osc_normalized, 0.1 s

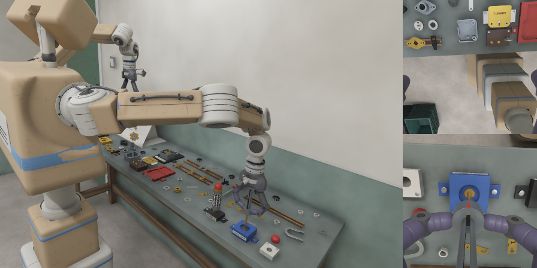R 404 -514 91, -2 0 -100, -1 100 0, 25, tips 0 -23 130, 0 19 130. L 400 205 326, 0 0 -100, 0 -100 0, 126, tips 0 75 146, 0 -74 147. Base. Camera -206 -851 569, 69 65 -32, 70 -71 7

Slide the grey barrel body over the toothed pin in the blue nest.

[-0.002, 0.001, -0.041, 0.000, 0.000, 0.000, 0.83, 0.000, 0.000, 0.000, 0.000, 0.000, 0.000, 0.000, 0.000, 0.000, 0.000, 0.000, 0.000, -1.00, 0.000, 0.000, 0.000, 0.000, 0.000, 0.000, 0.000, 0.000, 0.000]
